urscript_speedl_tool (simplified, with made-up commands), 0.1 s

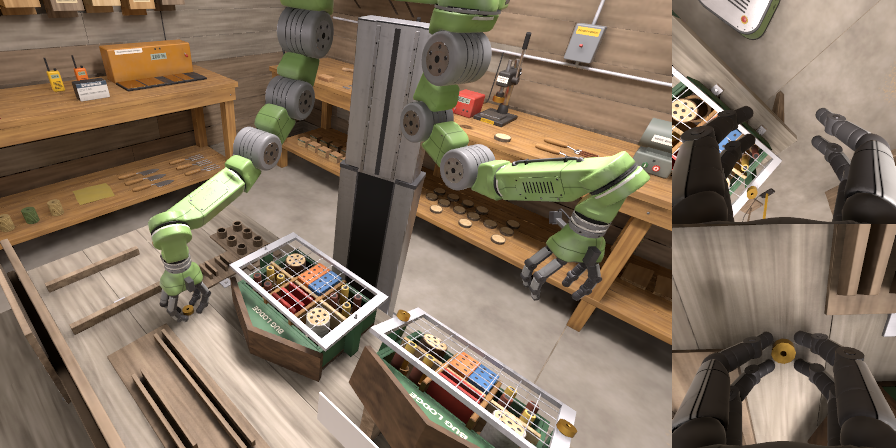R -330 766 671, 0 100 0, 69 0 72, 23, tips 18 -19 146, 18 20 147, -18 19 146, -18 -19 146. L 481 519 557, 0 100 0, 100 0 7, 70, tips 19 43 147, 18 -43 147, -18 -43 147, -18 43 147. Base. Camera 1581, 4 57 82, 100 -7 0

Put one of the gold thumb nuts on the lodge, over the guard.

right: speedl(in_tool([0.000, 0.000, 0.000, 0.00, 0.00, 0.00]), a=5)
right: rq_move(221)
right: set_thumb([0.000, 0.043, -0.003])
right: set_index([0.000, -0.052, -0.002])
right: set_middle([0.000, -0.048, -0.006])
right: set_ring([0.000, 0.047, -0.006])
left: speedl(in_tool([0.000, 0.000, 0.000, 0.00, 0.00, 0.00]), a=5)
left: rq_move(114)
left: set_thumb([0.000, 0.000, 0.000])
left: set_index([0.000, 0.000, 0.000])
left: set_middle([0.000, 0.000, 0.000])
left: set_ring([0.000, 0.000, 0.000])
set_base([0.000, 0.000, 0.00])
